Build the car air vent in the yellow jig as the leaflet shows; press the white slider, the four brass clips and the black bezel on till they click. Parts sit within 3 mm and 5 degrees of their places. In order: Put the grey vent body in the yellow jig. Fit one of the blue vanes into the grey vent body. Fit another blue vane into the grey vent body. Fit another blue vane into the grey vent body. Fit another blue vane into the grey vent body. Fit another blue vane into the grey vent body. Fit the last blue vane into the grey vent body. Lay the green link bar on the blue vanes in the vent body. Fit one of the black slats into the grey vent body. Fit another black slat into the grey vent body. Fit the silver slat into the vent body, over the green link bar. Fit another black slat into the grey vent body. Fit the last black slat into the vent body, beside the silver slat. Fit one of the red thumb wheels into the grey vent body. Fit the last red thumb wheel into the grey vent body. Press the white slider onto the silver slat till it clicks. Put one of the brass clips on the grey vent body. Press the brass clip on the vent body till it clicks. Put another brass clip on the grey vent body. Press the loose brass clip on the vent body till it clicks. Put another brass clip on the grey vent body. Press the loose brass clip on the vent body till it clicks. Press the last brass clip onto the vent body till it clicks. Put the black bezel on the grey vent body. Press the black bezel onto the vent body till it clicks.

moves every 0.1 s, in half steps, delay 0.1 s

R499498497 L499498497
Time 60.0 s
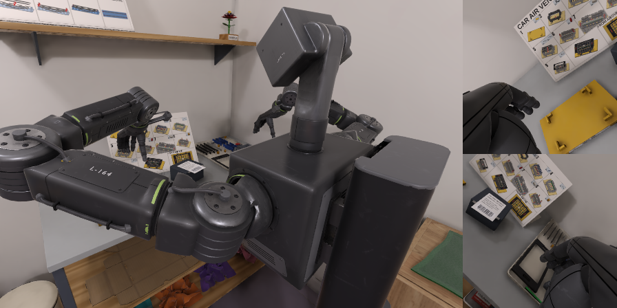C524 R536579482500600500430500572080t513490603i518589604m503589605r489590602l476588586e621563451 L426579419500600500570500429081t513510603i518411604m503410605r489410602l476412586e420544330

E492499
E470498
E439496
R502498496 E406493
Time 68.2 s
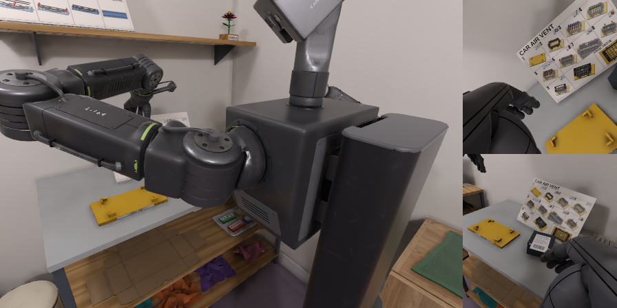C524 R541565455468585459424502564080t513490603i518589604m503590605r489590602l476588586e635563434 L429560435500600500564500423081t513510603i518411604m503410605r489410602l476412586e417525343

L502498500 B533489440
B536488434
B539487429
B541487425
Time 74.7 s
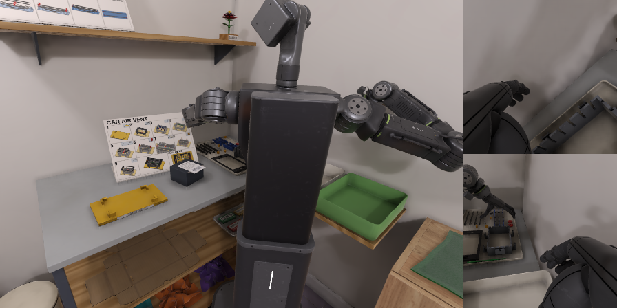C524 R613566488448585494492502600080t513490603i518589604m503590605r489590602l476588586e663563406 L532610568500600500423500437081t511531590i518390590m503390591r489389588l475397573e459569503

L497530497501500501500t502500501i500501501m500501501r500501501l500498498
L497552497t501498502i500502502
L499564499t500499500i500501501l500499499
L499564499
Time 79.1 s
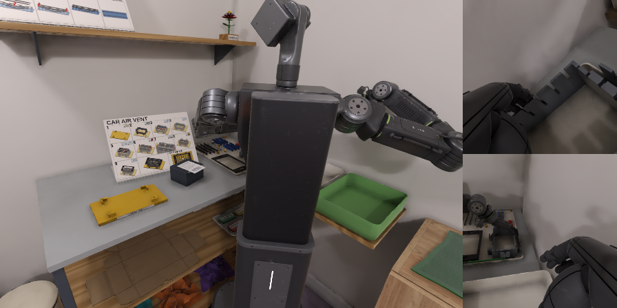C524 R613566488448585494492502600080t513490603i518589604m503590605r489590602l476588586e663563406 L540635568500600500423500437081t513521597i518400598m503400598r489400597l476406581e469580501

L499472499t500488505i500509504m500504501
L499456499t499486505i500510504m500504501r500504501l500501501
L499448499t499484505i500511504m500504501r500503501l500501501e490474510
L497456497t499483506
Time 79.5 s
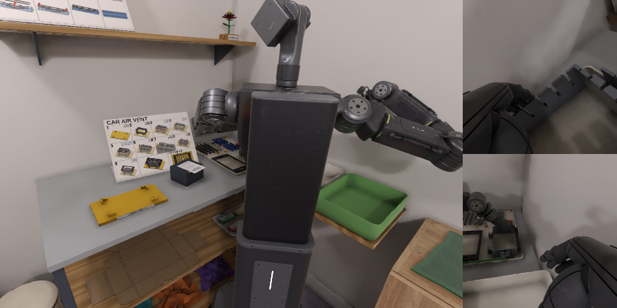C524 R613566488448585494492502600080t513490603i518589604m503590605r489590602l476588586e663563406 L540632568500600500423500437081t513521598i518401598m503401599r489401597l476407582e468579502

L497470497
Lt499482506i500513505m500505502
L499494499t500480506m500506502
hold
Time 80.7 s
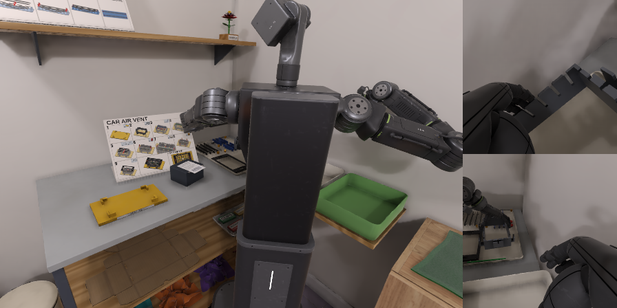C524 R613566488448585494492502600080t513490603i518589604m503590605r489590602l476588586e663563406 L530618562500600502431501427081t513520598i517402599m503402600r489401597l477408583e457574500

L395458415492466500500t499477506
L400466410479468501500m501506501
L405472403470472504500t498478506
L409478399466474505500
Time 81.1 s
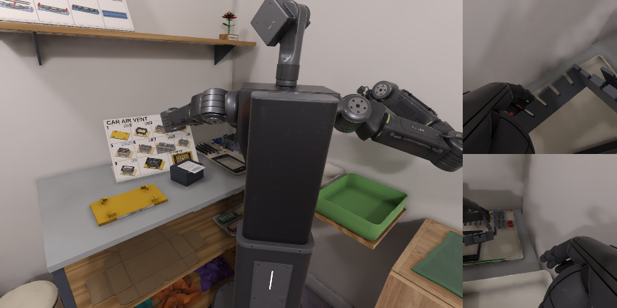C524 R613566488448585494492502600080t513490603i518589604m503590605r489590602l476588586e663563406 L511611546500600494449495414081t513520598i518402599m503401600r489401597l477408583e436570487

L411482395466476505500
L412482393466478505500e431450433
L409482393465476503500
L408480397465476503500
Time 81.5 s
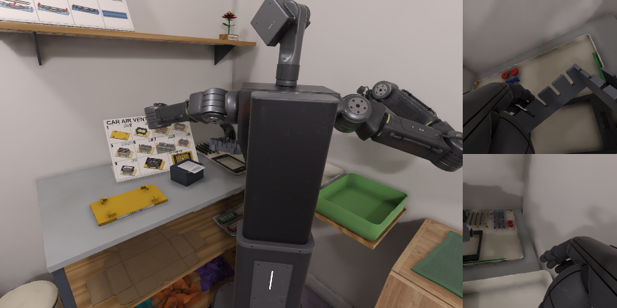C524 R613566488448585494492502600080t513490603i518589604m503590605r489590602l476588586e663563406 L498608530500598478460480411081t513520598i518402599m503401599r489401597l477408583e427564479

L405478409470474504500
L404474423480474502500
L404468445499474501500
L405464467518476502500
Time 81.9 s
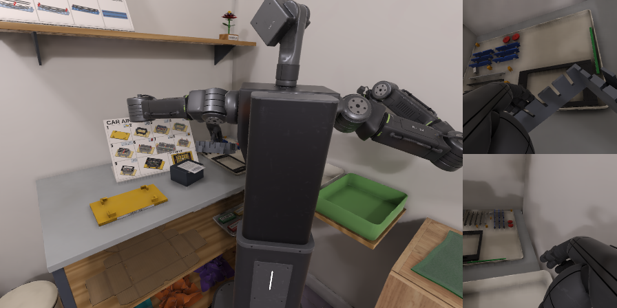C524 R613566488448585494492502600080t513490603i518589604m503590605r489590602l476588586e663563406 L480604514504594465476467409081t513520598i518402599m503401599r489401597l477408583e414551460

L404464481532476502500
L404468484537476504500
L402480466531472504500e499406377
L398490445525466503500e512408367
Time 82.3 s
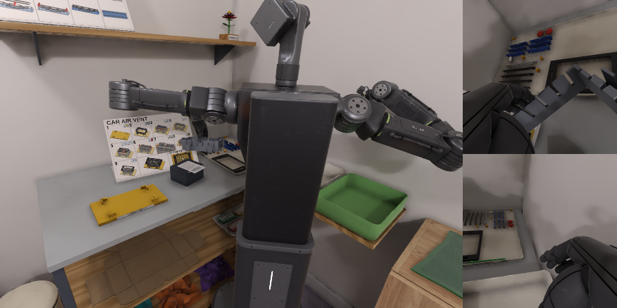C524 R612566488448585494492502600080t513490603i518589604m503590605r489590602l476588586e664563406 L466599512506598482488483402081t513520598i518402599m503401599r489401597l477408583e411539445

L397504424517464503500
L399512408508464503500
L403520401504464502500i499516505m500507502r501506502
L406522399503466503500
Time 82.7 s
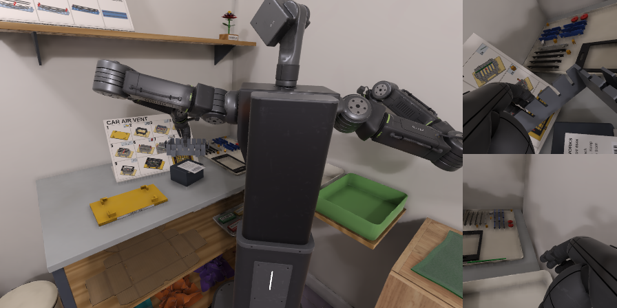C524 R612566488448585494492502600080t513490603i518589604m503590605r489590602l476588586e664563406 L448600500506600493509493401081t513520598i518402599m503401599r489401597l477408583e414524423

L409524396503466503500
L411524395503466503500
L412526393503466503500
L411526395503466503500t498479506
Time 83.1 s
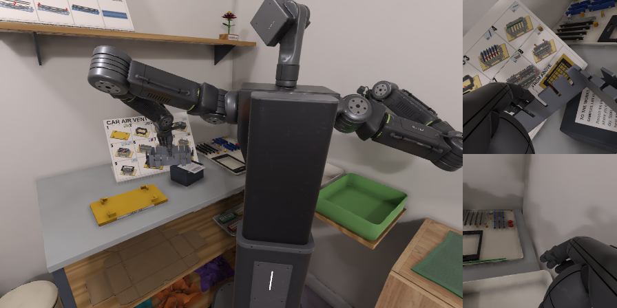C524 R612566488448585494492502600080t513490603i518589604m503590605r489590602l476588586e664563406 L433604483506600497528496404081t513520598i517402599m503401600r490402597l477408583e423516405

L411526395503468503500
L409526396503468503500
L409526396503466503500e539484463
L409526399503466503500t499480506i500515505e524470491
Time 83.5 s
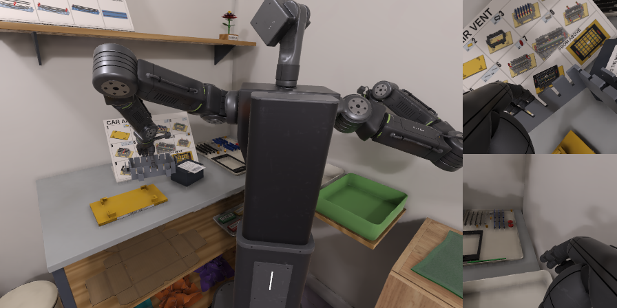C524 R612566488448585494492502600080t513490603i518589604m503590605r489590602l476588586e664563406 L417609466505600501546499411081t512520598i517402599m503402600r490402597l477408583e432515391

L416530403501468501500e511476503
L427536415501470501500e503498500
L448548436501478501500e495528491
L466558458
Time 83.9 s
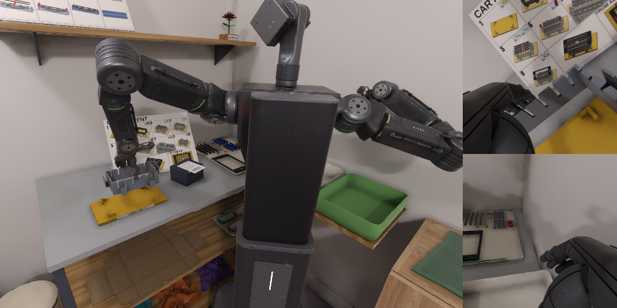C524 R612566488448585494492502600080t513490603i518589604m503590605r489590602l476588586e664563406 L403615450504600504562501421081t513520598i518402599m503402600r490402597l477408583e435512389

L484562480t499481506r500505502
L493556493
L499536499
L500518500
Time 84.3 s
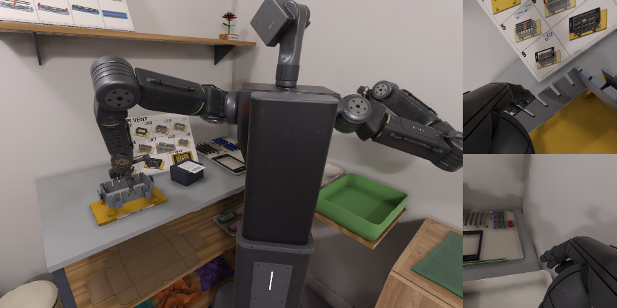C524 R612565488448585494492502600080t513490603i518589604m503590605r489590602l476588586e664563406 L400626446503600505565501424081t513520598i518402599m503402600r490402597l477408583e433523386

L501504501t499482506
hold
hold
Lt499483506i499513505m500505502
Lt499483505
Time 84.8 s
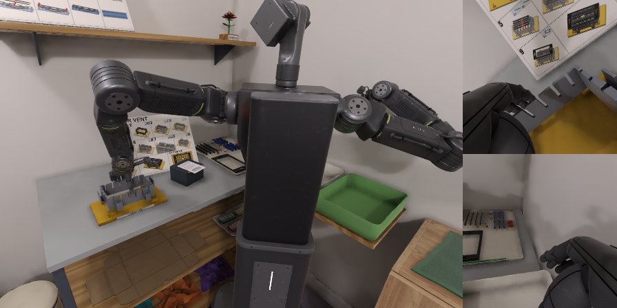C524 R612566488448585494492502600080t513490603i518589604m503590605r489590602l476588586e664563406 L400626446503600504565501424081t512521598i518403599m503402600r490402597l477408583e432523386

L503500503t499484505
Lt499486505i500512504m501504501
Lt498488504i500511504
Lt498489504i500510504
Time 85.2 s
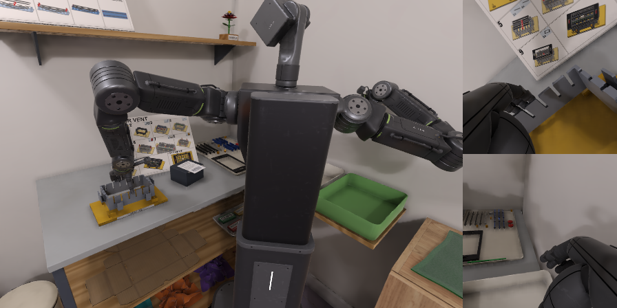C524 R612565488448585494492502600080t513490603i518589604m503590605r489590602l476588586e664563406 L400626446503600504564501424081t513520598i517402599m503402600r489402597l477408583e432523387

Lt498490503m500503500
Li500509503
Lt498491503
L500502500t498491503m501504501
L503512500501502499500t497486505i500513505m501506502r500506502
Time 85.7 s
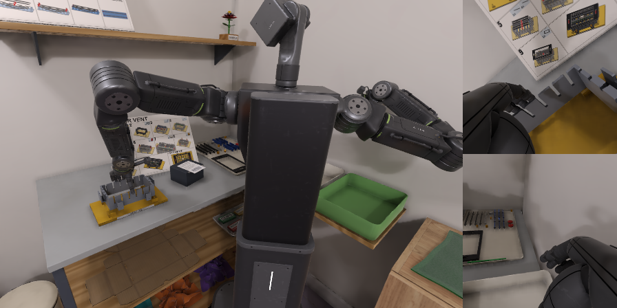C524 R612565488448585494492502600080t513490603i518589604m503590605r489590602l476588586e664563406 L400627446503600504564501424081t513520598i518401599m503401599r489402597l477408583e432523387

L503516500t497482505i499516505m501507502
Lt497480506r500507503
Lt498481506r500506502
hold
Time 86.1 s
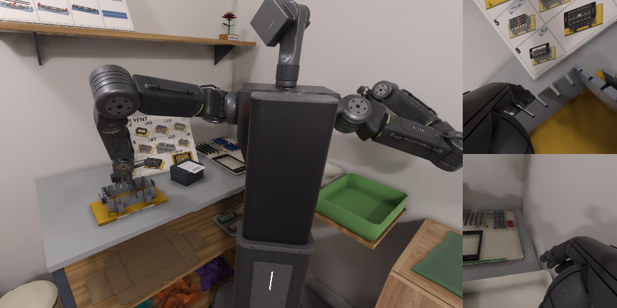C524 R612565488448585494492502600080t513490603i518589604m503590605r489590602l476588586e664563406 L401629446504600505564501423081t513520598i518402599m504402600r489402597l477408583e432526386

hold
L500500500
L500504500
L500508500t499482506i500513505m500506502
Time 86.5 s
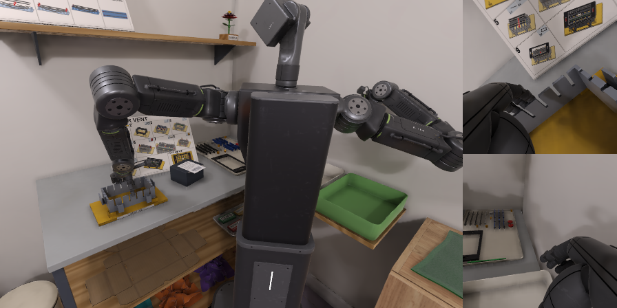C524 R612566488448585494492502600080t513490603i518589604m503590605r489590602l476588586e664563406 L401629446504600505564501423081t512520598i517403599m504402600r489402597l477408583e432526386

L500510500
L501510501t499483505
L501510501t500484505m500505501r501505502
L503510503t500487505i500512504
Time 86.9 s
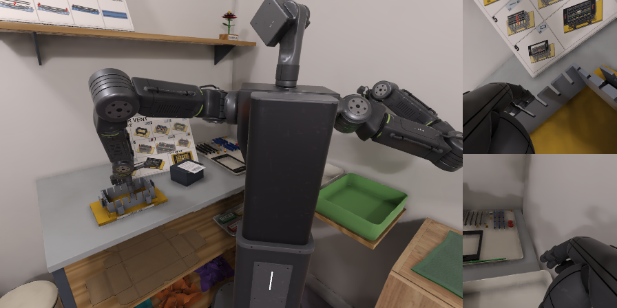C524 R612565488448585494492502600080t513490603i518589604m503590605r489590602l476588586e664563406 L400631446504600505564501423081t511520598i517402599m503402600r489402597l477408583e431528386

L503512503t501488504m500504501
L503512503t501489504i500512504
Lt501488504
L500500503t501485505i501514505m501506501r501507503
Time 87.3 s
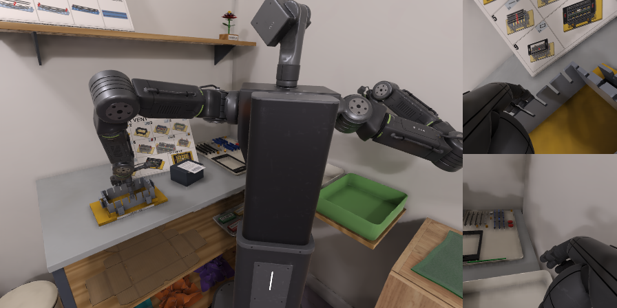C524 R613566487448585494492502600080t513490603i518589604m503590605r489590602l476588586e664563406 L400631446504600505564501423081t511520598i517401598m503401600r489401597l477408583e431529386

Li501515505
Lm501507502
L503500503t501485505m500506502r501508503
Li500514505
hold
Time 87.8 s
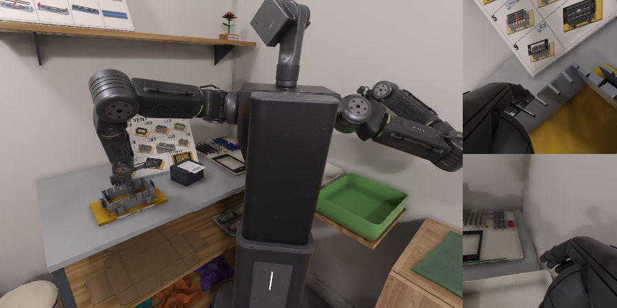C524 R612565488448585494492502600080t513490603i518589604m503590605r489590602l476588586e664563406 L400631446504600505564501423081t512520598i517402598m503402600r489402598l477408583e431528386

L504498504t501478506i500518506m500508502r501509503
L504490504t501479506
L506484506499500501500i500517506
L507486504496500504500t501481506m500507502r501508503
L507490504493500507500
L506498503494498508500t500484505i500515505m501506501
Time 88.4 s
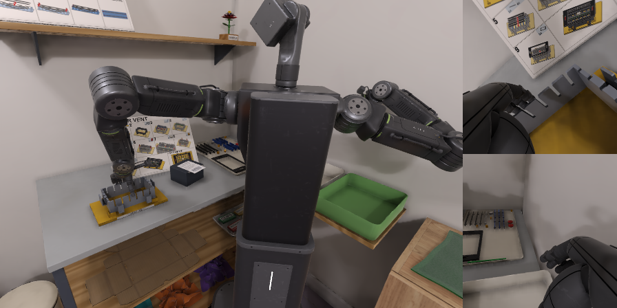C524 R612565488448585494492502600080t513490603i518589604m503590605r489590602l476588586e664563406 L401629446503600503564501423081t513520598i517402599m503402600r489402598l477408583e431525387

L506502506494500508500t499486505i500513505m501505501r500507503
Lt500487505m501504501
Lt500488504i500512504
Lt501489504i501511504
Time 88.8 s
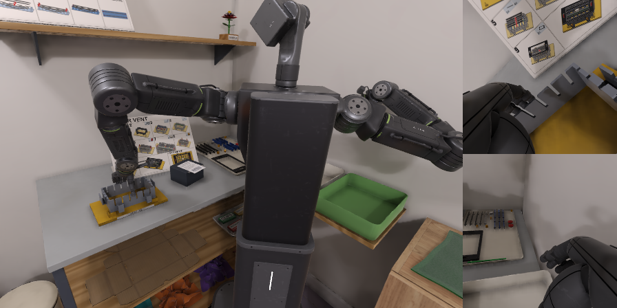C524 R612565488448585494492502600080t513490603i518589604m503590605r489590602l476588586e664563406 L401629447499600500564501423081t512521598i517402599m503402600r489402598l477408583e430525388

L504500502500500500500t501490504i501510504m500503501r502507503
hold
Li501511504r502508503
L503504503
L503508503i501510504r501508503
L503510503t502491504
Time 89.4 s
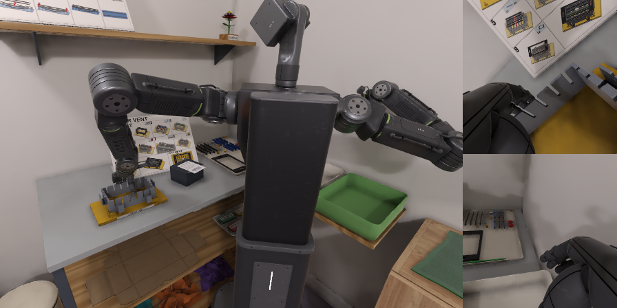C524 R612565488448585494492502600080t513490603i518589604m503590605r489590602l476588586e664563406 L401629447499600500564501423081t511521598i517402599m503402600r489402599l477408583e430525388

L506512503
L506514503
L506514503
L507514504t504491503m501502500
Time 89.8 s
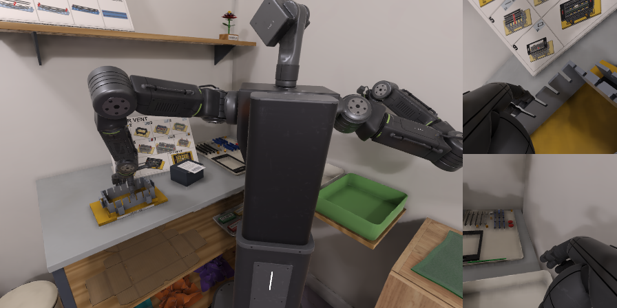C524 R612565488448585494492502600080t513490603i518589604m503590605r489590602l476588586e664563406 L401631446499600500564501423081t510521598i516402599m502402600r488402599l477408583e430526388

L507516504
Lm500503500
L501498504t503485505i501509504m501504501r502506502
L501498504t503483505i501511504m501505501
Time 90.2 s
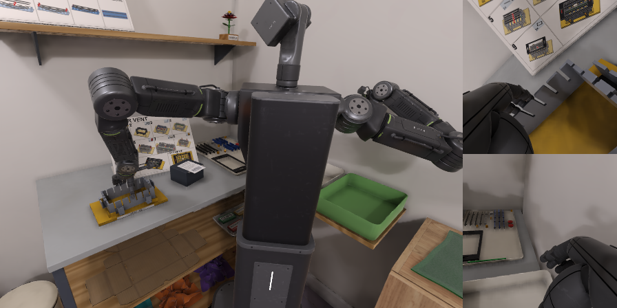C524 R613566487448585494492502600080t513490603i518589604m503590605r489590602l476588586e664563406 L401631446498600500564501423081t510520598i516400598m502400599r488401598l477408583e430527388

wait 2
Lr501506502
hold
L504498507t502477507i501515506m500507502r501507503
L507490507t503468507i501519507m500510503r501508503
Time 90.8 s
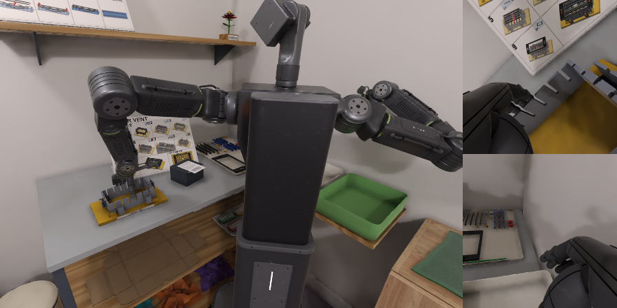C524 R612565487448585494492502600080t513490603i518589604m503590605r489590602l476588586e664563406 L401631446499600500564501423081t510519598i516400598m503400599r488401598l477408583e430527388

L507484507499500501500
L507486507496500507500t503468507i501518506m501509502
L507492507493500510500t503470507i501516505m501508501
L507498507493500510500t502473507i500515505m500507501
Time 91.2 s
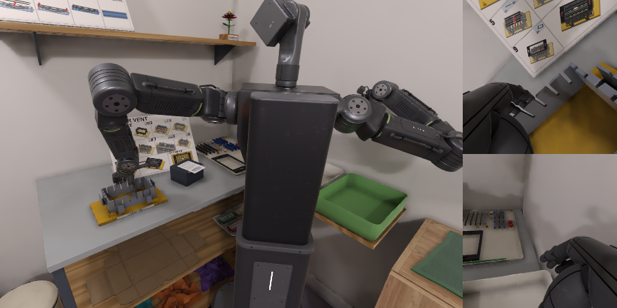C524 R612565488448585494492502600080t513490603i518589604m503590605r489590602l476588586e664563406 L401629447498600499564501423081t511519598i517401599m503401600r488401598l477408583e430525389

L506502506493500507500t502474507i500514505m500506501
hold
Li501514505r502507502
L504502504
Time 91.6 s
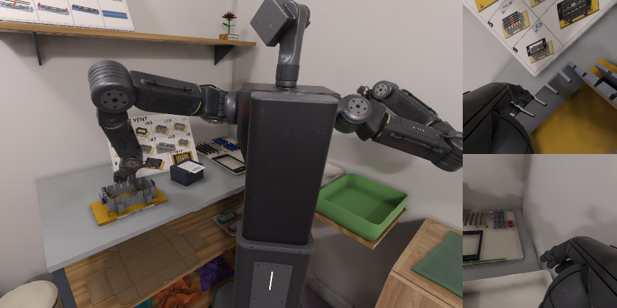C524 R612565488448585494492502600080t513490603i518589604m503590605r489590602l476588586e664563406 L402629447493600495564500423081t510519598i516401598m503401599r488401598l477408583e428523391

hold
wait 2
L504506504
L504510504
L504512504t504473507m500507502r502506502
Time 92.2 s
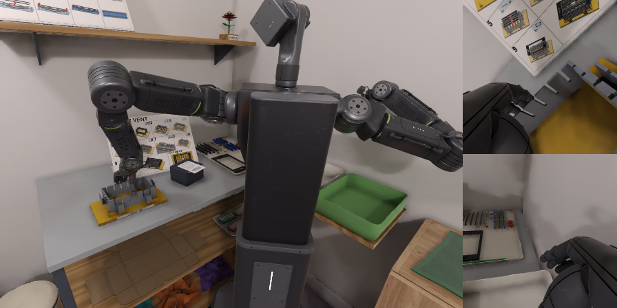C524 R612565487448585494492502600080t513490603i518589604m503590605r489590602l476588586e664563406 L402630447493600495564500423081t509519598i516401598m502401599r488401598l477408583e428524391

L504514504
L506514506t506472507i501516506
L507514507
L507514507
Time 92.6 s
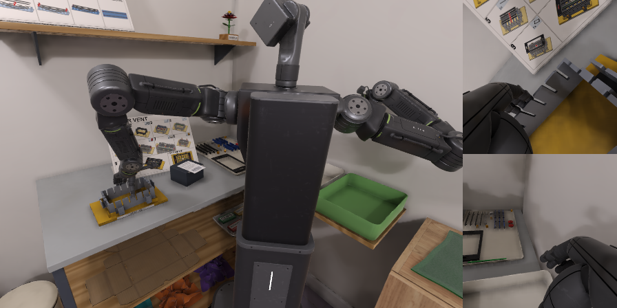C524 R612565487448585494492502600080t513490603i518589604m503590605r489590602l476588586e664563406 L401631447493600495565501424081t508519598i515401598m502401599r488401597l477408583e428525391

L507516507t508473507i503516506r501507503
L500500503500500500500t505473507i502517506m502508502r501505502
hold
hold
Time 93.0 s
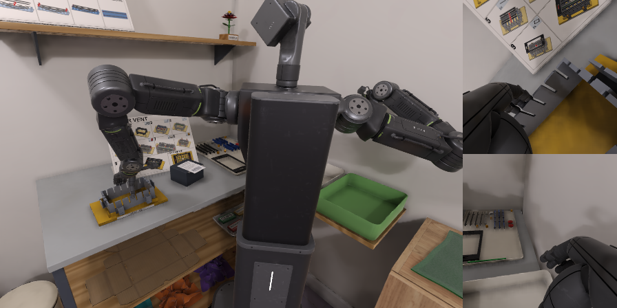C524 R613566487448585494492502600080t513490603i518589604m503590605r489590602l476588586e664563406 L401631446493600495565501424081t508519598i515400598m502400599r488400597l477408583e428526391

hold
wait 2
L503500506
L503492506499500501500t504471507r501506502
L504486507
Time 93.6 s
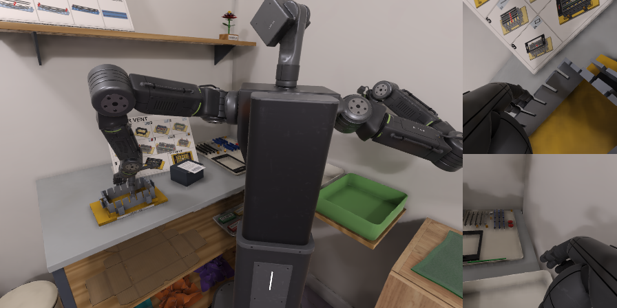C524 R612565487448585494492502600080t513490603i518589604m503590605r489590602l476588586e664563406 L401631446493600495565501424081t508519598i515401598m502401599r489400597l477408583e428526390

L506486506496500504500
L506490506494500508500
L506498506493500510500
L504502504493500510500
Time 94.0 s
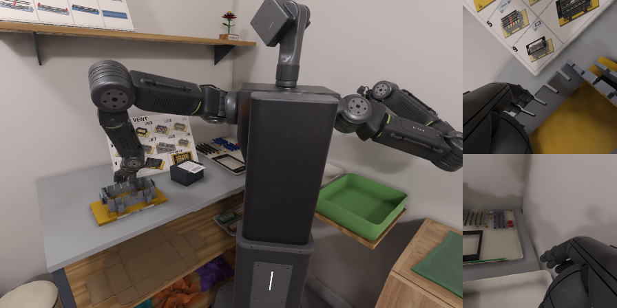C524 R612565488448585494492502600080t513490603i518589604m503590605r489590602l476588586e664563406 L402629447490599493565501424081t509519598i516401598m503401600r490401597l477408583e428523392

L504504504
hold
hold
hold
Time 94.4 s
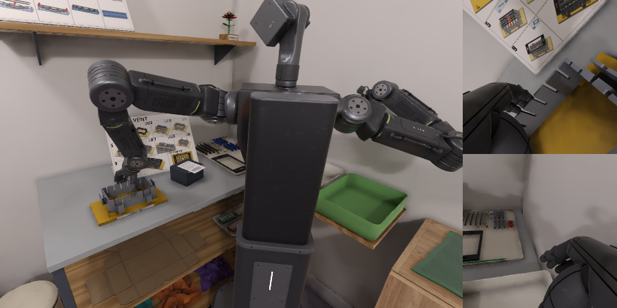C524 R612565488448585494492502600080t513490603i518589604m503590605r489590602l476588586e664563406 L402630447487599490565501424081t508519598i516401598m503401600r489401597l477408583e427523393

hold
L503504503
L503508503
L504512504
L504512504
L506514506
